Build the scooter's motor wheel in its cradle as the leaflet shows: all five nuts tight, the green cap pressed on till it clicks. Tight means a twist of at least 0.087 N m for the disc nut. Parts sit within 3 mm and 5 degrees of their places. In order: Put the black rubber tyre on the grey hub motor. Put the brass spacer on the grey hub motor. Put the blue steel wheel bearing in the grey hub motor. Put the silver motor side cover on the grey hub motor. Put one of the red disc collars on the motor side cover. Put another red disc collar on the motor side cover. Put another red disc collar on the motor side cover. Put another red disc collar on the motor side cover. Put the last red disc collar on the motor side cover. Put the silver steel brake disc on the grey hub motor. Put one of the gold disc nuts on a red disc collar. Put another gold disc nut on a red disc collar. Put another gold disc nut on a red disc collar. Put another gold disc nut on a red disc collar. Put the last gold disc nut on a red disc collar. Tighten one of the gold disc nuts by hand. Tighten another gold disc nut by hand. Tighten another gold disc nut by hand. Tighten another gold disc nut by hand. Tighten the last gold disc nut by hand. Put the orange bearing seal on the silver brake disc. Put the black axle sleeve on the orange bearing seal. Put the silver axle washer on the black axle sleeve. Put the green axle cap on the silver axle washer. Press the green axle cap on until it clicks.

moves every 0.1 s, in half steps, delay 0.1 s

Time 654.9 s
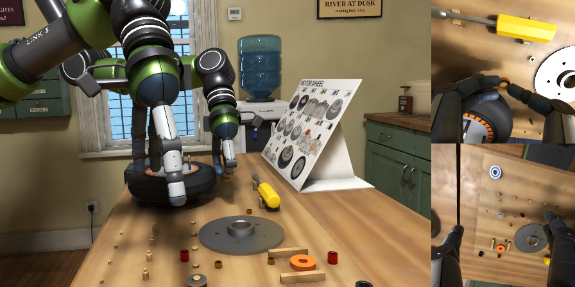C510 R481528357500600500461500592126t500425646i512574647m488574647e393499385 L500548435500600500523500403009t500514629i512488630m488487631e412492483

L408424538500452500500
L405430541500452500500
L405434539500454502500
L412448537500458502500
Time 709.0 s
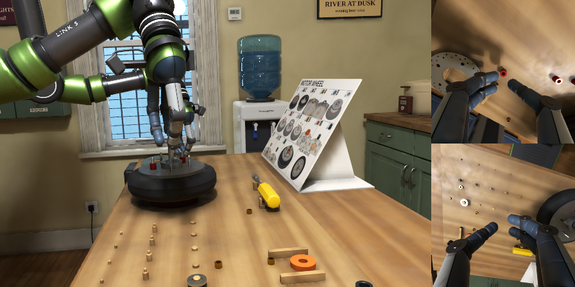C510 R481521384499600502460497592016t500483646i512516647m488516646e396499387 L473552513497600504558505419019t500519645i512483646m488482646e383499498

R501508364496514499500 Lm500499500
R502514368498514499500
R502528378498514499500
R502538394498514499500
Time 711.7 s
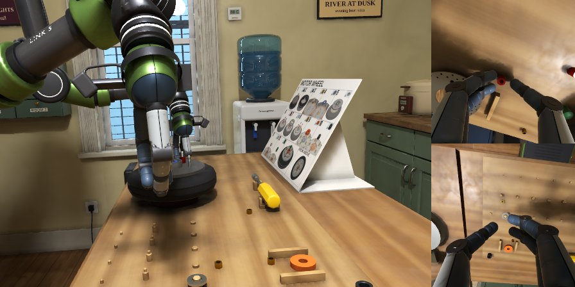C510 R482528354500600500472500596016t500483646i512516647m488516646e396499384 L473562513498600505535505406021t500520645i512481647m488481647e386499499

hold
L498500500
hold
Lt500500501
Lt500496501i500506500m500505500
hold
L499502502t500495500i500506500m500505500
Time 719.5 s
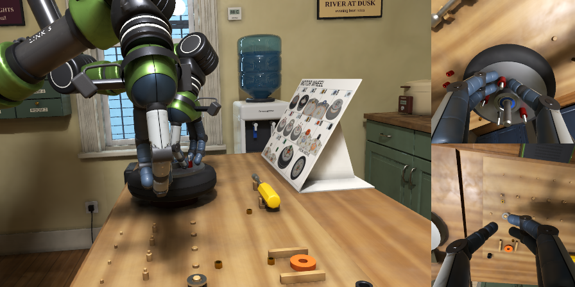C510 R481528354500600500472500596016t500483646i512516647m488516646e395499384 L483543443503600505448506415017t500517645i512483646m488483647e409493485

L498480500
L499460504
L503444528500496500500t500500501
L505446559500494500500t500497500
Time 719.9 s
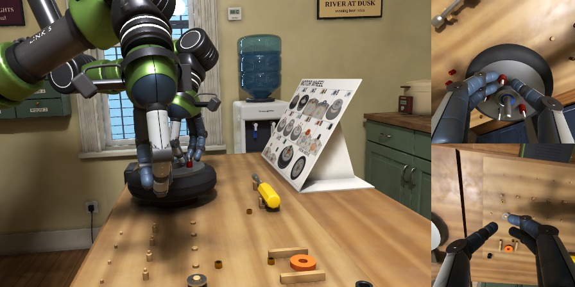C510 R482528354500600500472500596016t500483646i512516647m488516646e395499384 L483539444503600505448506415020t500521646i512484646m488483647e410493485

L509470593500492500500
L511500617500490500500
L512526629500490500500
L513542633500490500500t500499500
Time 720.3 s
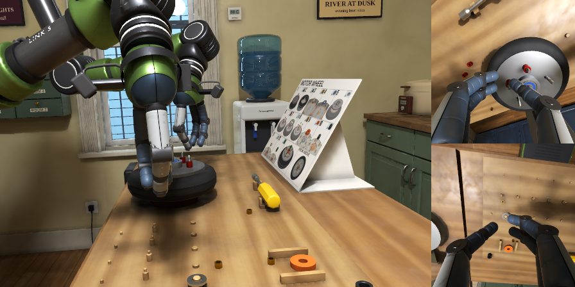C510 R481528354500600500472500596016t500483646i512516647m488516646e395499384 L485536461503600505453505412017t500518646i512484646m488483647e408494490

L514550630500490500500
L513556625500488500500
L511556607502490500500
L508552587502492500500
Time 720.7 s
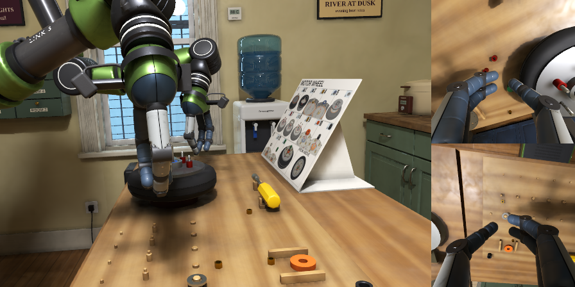C510 R482528354500600500472500596016t500483646i512516647m488516646e395499384 L488545481502600504458505409016t500517646i512484646m488483647e408494496

L505544561502494500500
L501536537
L499522519
hold
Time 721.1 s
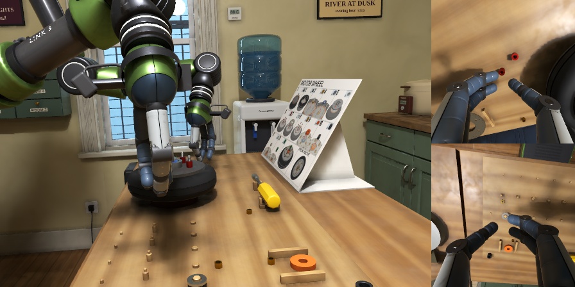C510 R482528354500600500472500596016t500483646i512516647m488516646e395499384 L489552489502600505460505408016t500517646i512484646m488483647e408494498

L499502502
hold
hold
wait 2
L498520499t500503500i500497500m500498500
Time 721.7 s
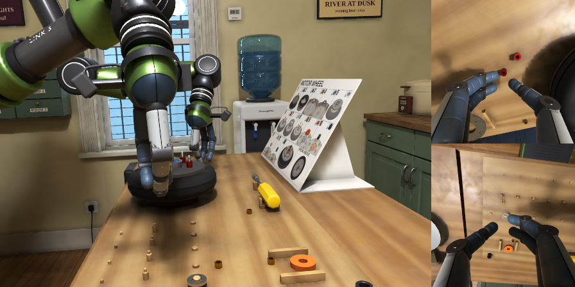C510 R481528354500600500472500596016t500483646i512516647m488516646e395499384 L489552489502600505460505408016t500517646i512484646m488483647e408494498

L498540499
L497550497m500498500
L498548499
L498536499
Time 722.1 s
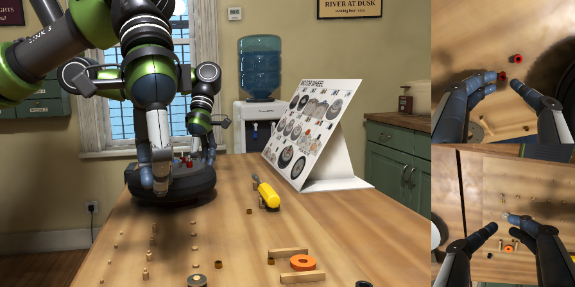C510 R481528354500600500472500596016t500483646i512516647m488516646e395499384 L489559489502600505460505408022t500520646i512481646m488481647e409494498

L498528500
L498516500
hold
hold
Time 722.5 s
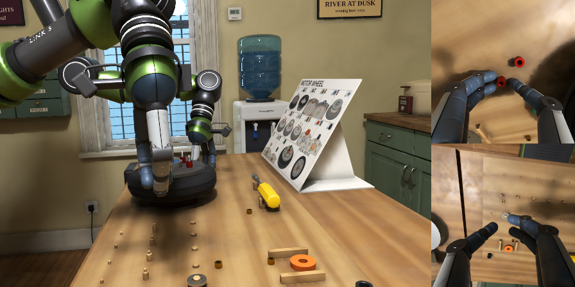C510 R481528354500600500472500596016t500483646i512516647m488516646e395499384 L489563489502600505460505408022t500520646i512481646m488481647e409494498

hold
hold
Lt500495500i500504500m500505500
hold
L499502502t500495500i500504500m500505500
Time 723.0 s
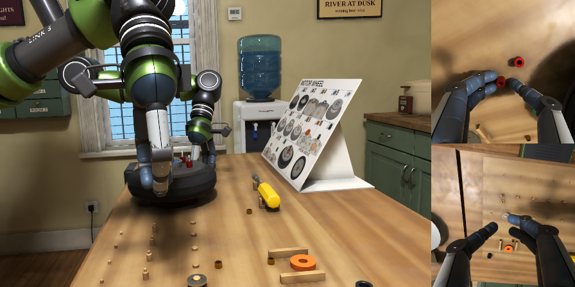C510 R481528354500600500472500596016t500483646i512516647m488516646e395499384 L489563488502600505460505408016t500517645i512484646m488484647e409494498

L499502502t500495500i500504500m500505500
Lt500495500i500504500m500505500
Lt500495500i500504500m500505500
Lt500495500i500504500m500506500
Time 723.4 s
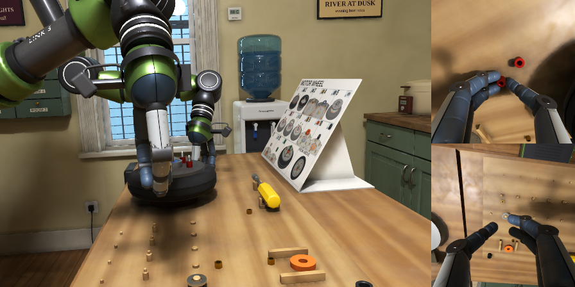C510 R481528354500600500472500596016t500483646i512516647m488516646e395499384 L489563488502600505460505408006t500512645i512488646m488490647e409494498

Lt500501500i500499500m500506500
Lt500498499i500501499m500502499
Lt500496498i500503499m500502498
hold
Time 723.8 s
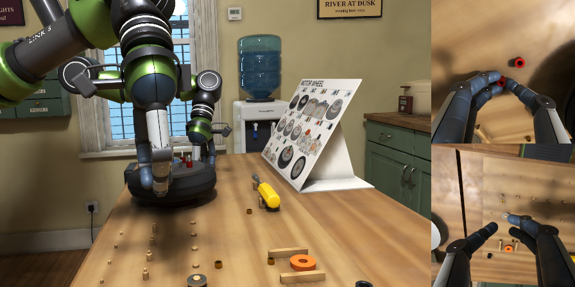C510 R481528354500600500472500596016t500483646i512516647m488516646e395499384 L489563489502600505460505408004t500511645i512488646m488493647e409494498

Lm500502499
hold
hold
L498488500
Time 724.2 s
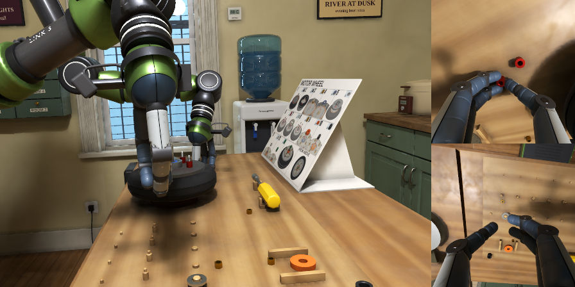C510 R481528354500600500472500596016t500483646i512516647m488516646e395499384 L489563489502600505460505408003t500510645i512488647m488493646e409494498

L495472497
L488448485
L475428467
L461416442
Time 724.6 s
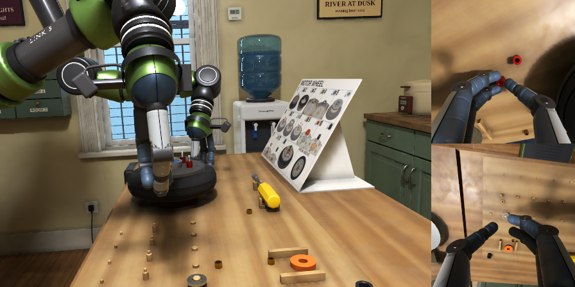C510 R482528354500600500472500596016t500483646i512516647m488516646e395499384 L488556487502600505461506408002t500510645i512488647m488493646e407495497

L447412421500498500500
L440412408
L434416401i500504498
L431422398
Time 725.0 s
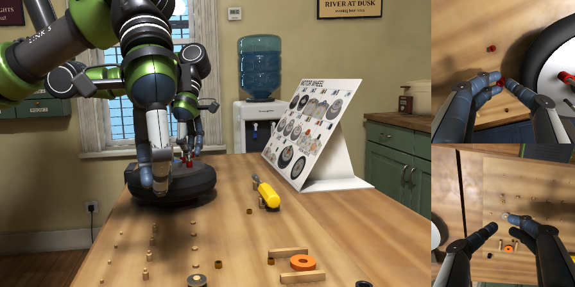C510 R481528354500600500472500596016t500483646i512516647m488516646e395499384 L479542473503600506461506408002t500510645i512488647m488493646e399497494

L431430398
L437446407
L445464423
L462488446
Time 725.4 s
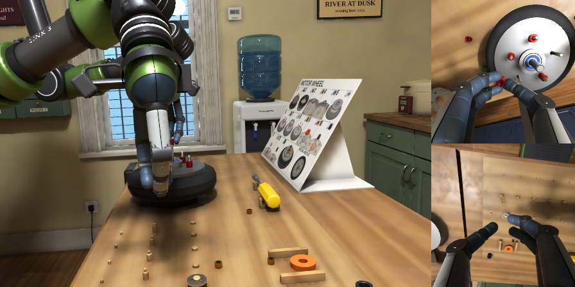C510 R481528354500600500472500596016t500483646i512516647m488516646e396499384 L469533458503600506461506408002t500510645i512488646m488493646e393498492

L475504467
L488512485
hold
hold
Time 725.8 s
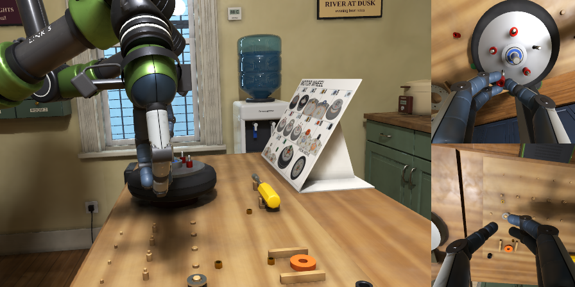C510 R482528354500600500472500596016t500483646i512516647m488516646e396499384 L466533453502600505461506408002t500510645i512488646m488493646e391498492

hold
hold
L496506501498498500500m500501500
L494512501
L495516503
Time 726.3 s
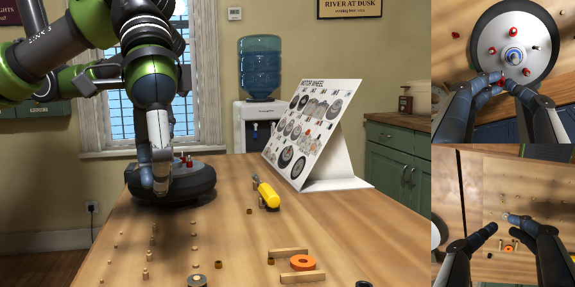C510 R481528354500600500472500596016t500483646i512516647m488516646e396499384 L466534453502600505462505408002t500510645i512488646m488493646e391498492

L497514503
L499512502
L498510500
L498508500
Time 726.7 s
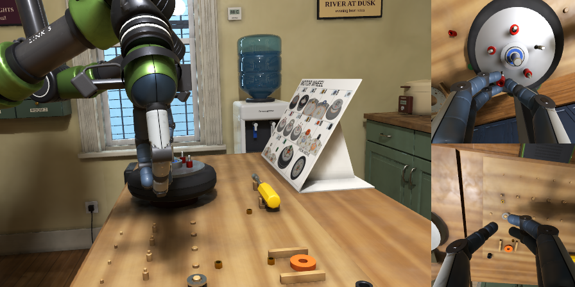C510 R481528354500600500472500596016t500483646i512516647m488516646e396499384 L465537453502600504462505408002t500510645i512488646m488493647e390498492

hold
hold
hold
L498508500
L498518500
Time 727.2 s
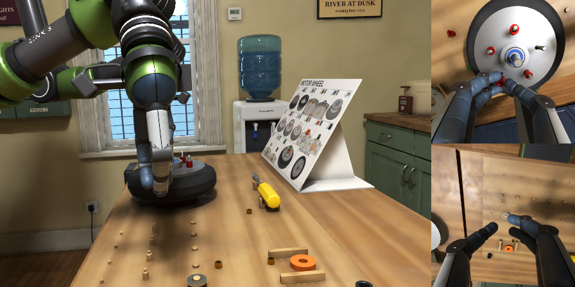C510 R481528354500600500472500596016t500483646i512516647m488516646e396499384 L465538453502600504462505408002t500510645i512488646m488493647e390498492

L498526500
L496528501
L496522501
L496518501
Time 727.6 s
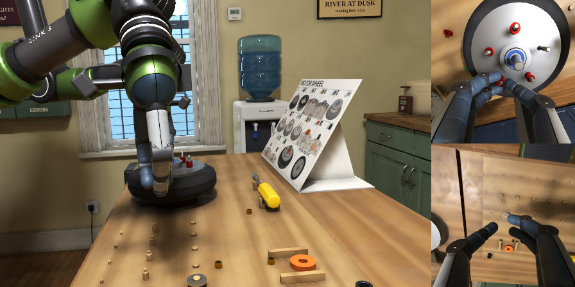C510 R482528354500600500472500596016t500483646i512516647m488516646e396499384 L465542453502600504462505408002t500510645i512488646m488493647e389498492

hold
Lt500498500
hold
Lm500500499
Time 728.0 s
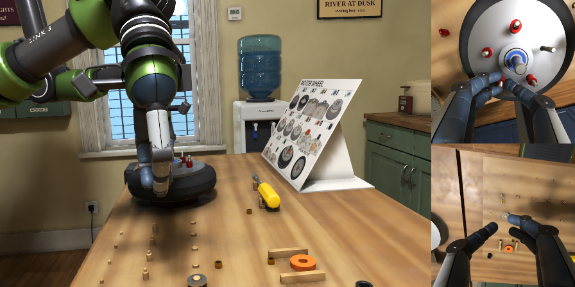C510 R482528354500600500472500596016t500483646i512516647m488516646e396499384 L465543453502600504462505408002t500510645i512488646m488493647e389499492

Lt500498499
hold
Lt500499499i500502499
Lt500500501i500501500m500500501
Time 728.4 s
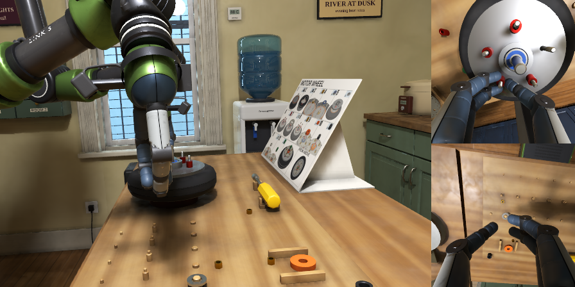C510 R482528354500600500472500596016t500483646i512516647m488516646e396499384 L465543453502600504462505408002t500510645i512488646m488492646e389499492

Lt500502500i500499500m500499500
Lt500503500i500497500m500497500
Lt500505500i500496500m500496500
Lt500506500i500495500m500492500
